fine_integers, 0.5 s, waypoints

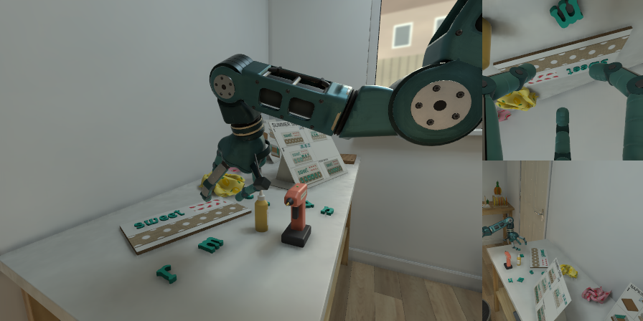R 417 355 133, 51 34 -79, 13 87 47, 72, tips 0 -44 153, 38 22 152, -39 22 153. Base. Camera -75 413 287, 96 -20 -19, -21 -98 -3
41715,35511,13305,3485,25595,5877,7215,0,-4435,15270,3825,2208,15234,-3864,2231,15274,0,0,0

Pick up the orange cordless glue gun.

41722,35541,16803,3484,25593,5881,7194,0,-4433,15275,3844,2236,15238,-3895,2229,15248,-33,0,-2
